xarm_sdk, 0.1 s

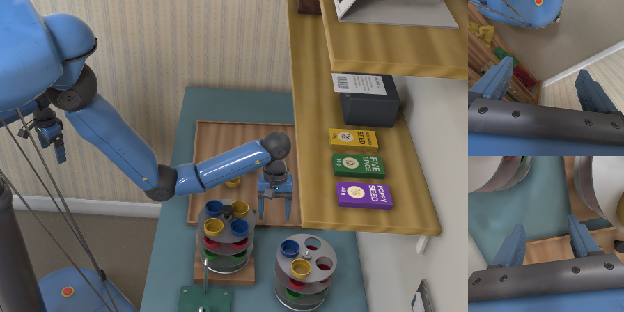R 460 -527 988, -7 -15 -99, -66 75 -6, 62. L 180 207 906, 1 0 -100, 0 100 0, 94. Base. Camera -373 -1149 2085, 55 52 -65, 71 -70 5
right.set_servo_cartesian([460.2, -527.3, 988.0, -176.3, -8.9, -139.0])
right.set_gripper_position(560)
left.set_servo_cartesian([180.5, 206.9, 906.4, -179.9, 0.4, 179.9])
left.set_gripper_position(850)
base.move(0.0, 0.0, 0.0)

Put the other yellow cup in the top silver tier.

right.set_servo_cartesian([485.1, -480.5, 969.8, -176.7, -6.1, -144.9])
left.set_servo_cartesian([180.7, 207.0, 906.3, -179.9, 0.4, 179.9])
